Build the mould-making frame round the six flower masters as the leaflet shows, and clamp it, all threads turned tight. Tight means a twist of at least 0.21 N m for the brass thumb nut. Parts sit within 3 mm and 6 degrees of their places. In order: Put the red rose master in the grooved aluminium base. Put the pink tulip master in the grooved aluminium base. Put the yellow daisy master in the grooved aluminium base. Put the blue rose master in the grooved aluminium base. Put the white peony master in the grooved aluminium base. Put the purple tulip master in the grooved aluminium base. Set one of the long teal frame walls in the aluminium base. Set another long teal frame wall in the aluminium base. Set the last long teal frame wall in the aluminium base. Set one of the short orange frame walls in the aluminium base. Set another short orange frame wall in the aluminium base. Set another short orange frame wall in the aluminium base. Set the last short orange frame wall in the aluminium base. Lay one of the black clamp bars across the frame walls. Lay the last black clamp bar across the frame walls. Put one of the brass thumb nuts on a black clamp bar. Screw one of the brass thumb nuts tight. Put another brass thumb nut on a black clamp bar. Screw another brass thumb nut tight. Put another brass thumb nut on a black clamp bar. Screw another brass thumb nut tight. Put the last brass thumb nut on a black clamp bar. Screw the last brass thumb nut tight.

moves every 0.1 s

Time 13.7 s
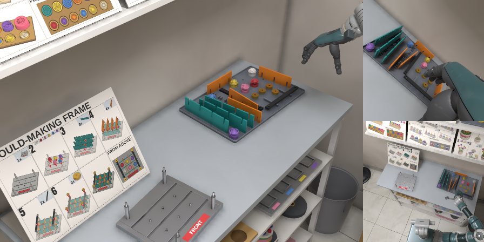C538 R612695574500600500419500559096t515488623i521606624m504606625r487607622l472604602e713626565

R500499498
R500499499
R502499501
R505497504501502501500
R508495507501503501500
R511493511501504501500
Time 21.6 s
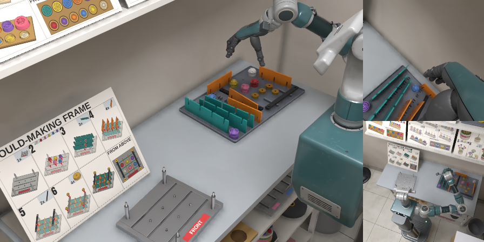C538 R551690578500600500415500553096t515488623i521606624m504606625r487607622l472604602e642684571

hold
Ri501500500r500487501l500497502
Ri502500500m501500500r500460494l502476507
Ri502500500m502500500r502440468l506444494
Rm502500500r503451451l507440465
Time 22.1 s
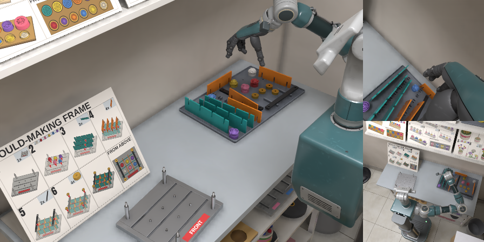C538 R551690578500600500415500553096t515488623i523605624m505606625r488551602l476558604e642684571

Rr503478455l504465454
Rl501493468
Rl500501487
Rt500501500i500497501m500499500r500500497l501501495
R502504505t500506501i500490501m500493500
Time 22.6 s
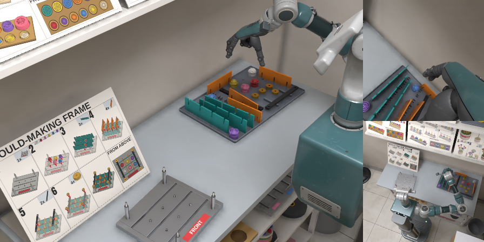C538 R551690578500600500415500552096t515489623i523604625m506606625r490540566l479539560e642684570

R505511515500499500500t500511501i500486501m500488500
R511520529t500515501i501488500m500488500
R515527540500498500500t500513500i501489500m500488500
R517532547t500512500i500489500m500488500
R517534550500498500500t500513500i500489500m500488500
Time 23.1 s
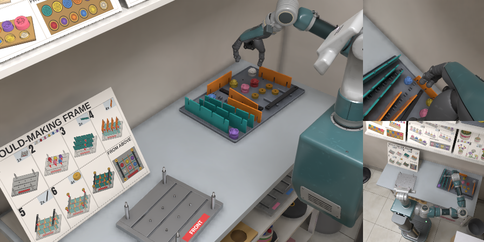C538 R558703597500600499414500550060t515509624i524582626m506585625r490540566l479539560e651686567

R518534551501498500500t500511500i500496500m500488500
R518534551501498500500t500504500i500495500m500495500
R518534551501498500500t500502500m500496500
R518535551501498500500t500503500m500497500
R517535549501497500500t500499500m500499500
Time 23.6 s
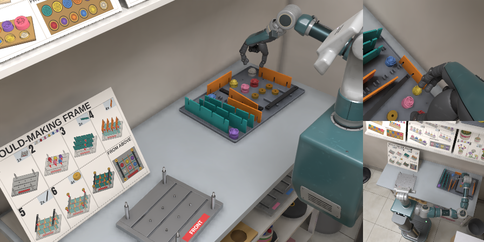C538 R567721624500600500412500547043t515518624i524576626m506575625r490540566l479539560e653690566

R516535545501497500500t500502500i500498500m500498500
R514534539t500501500i500499500m501500500e483511505
R512535532e483510505
R508531521m500501500e487509503
R504525510
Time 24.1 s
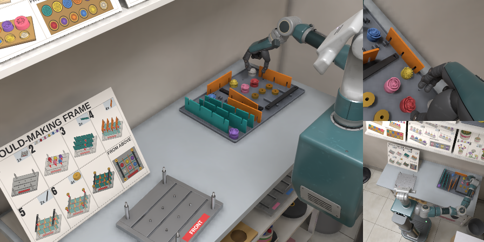C538 R573739642500600500411500545042t515518624i524575626m507576625r490540566l479539560e645695568

R501515502500500500500
R500506499
hold
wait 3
R500498499
hold
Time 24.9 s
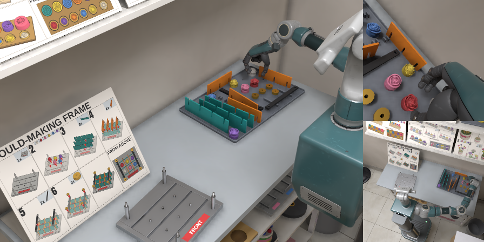C538 R573741642500600500411500545042t515518624i524575626m506576625r490540566l479539560e645697568

hold
hold
R500507498
R499516498501499500500
R499521498
R499520499
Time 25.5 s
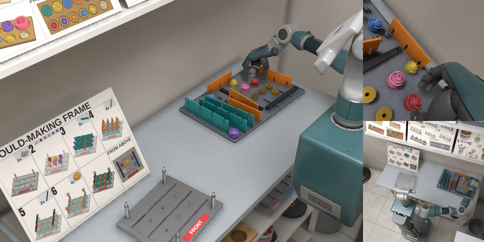C538 R573747642500600500410500544042t515518624i524575626m506576625r490540566l479539560e644699568

R499518498
R499514498
R500508498
hold
hold
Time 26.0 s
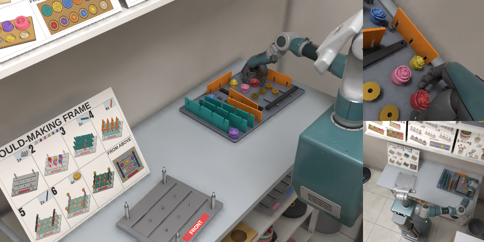C538 R572753642500600500410500544042t515518624i524575626m506576625r490540566l479539560e643701567

Rt500503500i500496500m500497500
Rt500505500i500494500m500495500
Rt500505500i500494500m500495500
Rt500505500i500494500m500495500
Rt500504500i500494500m500495500
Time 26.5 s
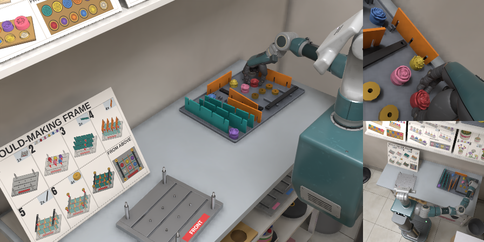C538 R572753642500600500410500544028t515524625i524567626m506569625r490540566l479539560e643701567

Rt500504500i500494500m500495500
Rt500505500i500499500m500495500
Rt500502499i500498499m500499499
Rt500506498i499495498m500498498r500500499l500500499
Rt500510497i499493498m500495498r500500497l500500497
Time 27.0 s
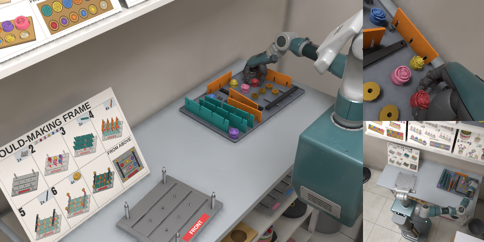C538 R572753642500600500410500544024t515526624i524564625m506567625r490540565l479539559e643701567

Rt501512497m500494498
Rr500500497l501500497
Rr500500497
R500495498i499493498r500500497l501500498
R500490498r500500497l500500498
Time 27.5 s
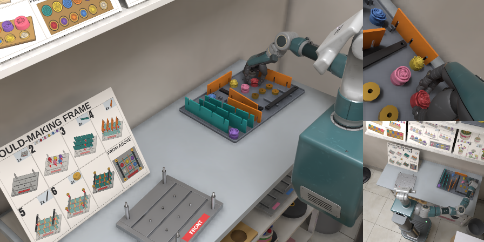C538 R572752642500600500410500544023t515527624i524563625m506566625r491540560l479539555e643701567

R500485499
R500485499r500501497l500500498
R500490498
R500495498
Rr499501499l500501499
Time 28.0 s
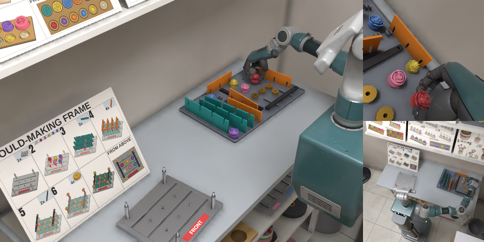C538 R573748642500600500410500544023t515527624i524563625m506566625r491541557l479539553e644699568

hold
R499498498
R500490498r500501499l500501499
R500481498
R500474499
R500473498
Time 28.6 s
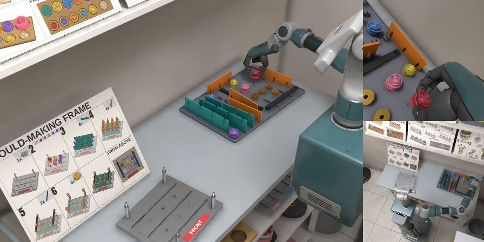C538 R572741642500600500410500544023t515527624i524563625m506566625r490542556l478541551e644697568

R499472496
R497472492
R490475481
R484480468e512492497
R478487457500499500500e514493496
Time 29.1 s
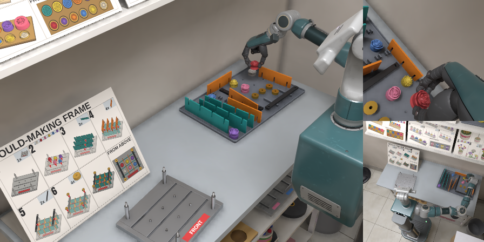C538 R569729635500600501410500544023t515527624i524563625m506566625r490542556l478541551e647693568

R476492451500498501500
R473497447499497500500
R471498445499497500500
R470498443500497500500
R470498442
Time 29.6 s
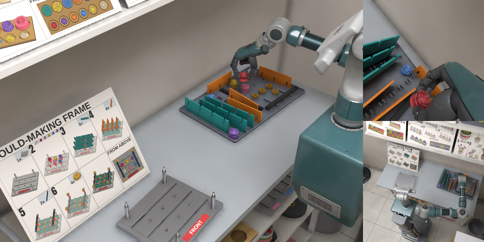C538 R555727609500600501408500540023t515527624i524563625m506566625r490542556l478541551e650693567

R471498442500498500500
R470499443499497500500
R470499443t502511497r500501500e483507505
R470498443500498501500e477505506
R471498443500498500500e473508506
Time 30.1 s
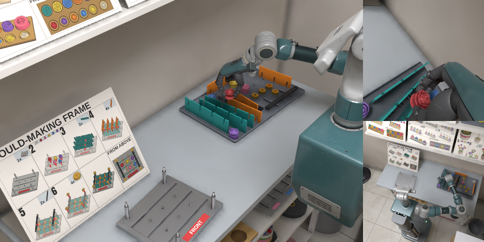C538 R539727580500600501407500537023t515527624i524563625m506566625r490542556l478541551e642696569

R471498442499497500500
R470498442499497500500
R470498443
R470499443500498500500
R471499443500497500500
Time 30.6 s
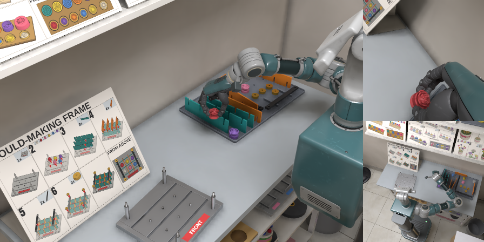C538 R524726551500600500406500533023t516527624i524563625m506566625r490543556l478541551e621702571

R471498442
R471498443500498500500
R470499442500497500500e444503487
R471499443
R471499443501498501500
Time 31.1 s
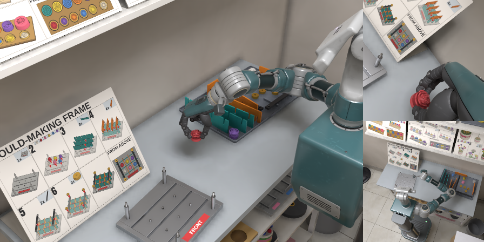C538 R508726522500600500404500529023t516527624i524563625m506566625r490543556l478541551e592705565

R471498443500498501500
R471498442500497500500
R471499443e449497467
R471499443500498500500e452494464
R471499443500498501500e456494462
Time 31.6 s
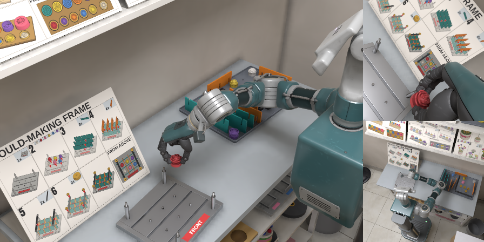C538 R493725494501600500403501525023t516527624i524563625m506566625r490543556l478541551e565705549

R471499443500497501500e460493460
R472500444500497501500e463480463
R475502449500497501500e469465471
R478506456e474460474
R482514466e481469477
